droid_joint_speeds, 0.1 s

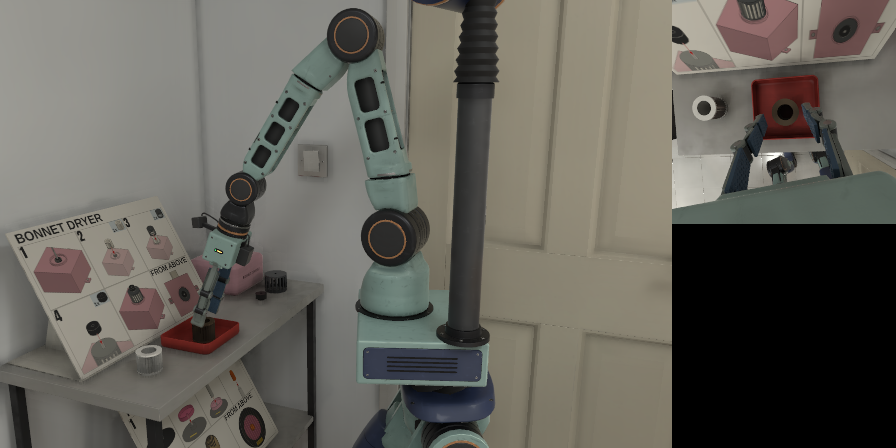R joints 21 8 10 140 -4 13 1, 416 -73 71, 34 -6 -94, -15 -99 1, 64. Torso joints 344. Base. Camera 87 1095 527, 5 -97 -22, -100 -5 0

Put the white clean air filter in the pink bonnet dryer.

[-0.19, -0.08, 0.19, -0.22, -0.04, 0.29, 0.09, 0.50, -0.001, 0.000, 0.000, 0.00]
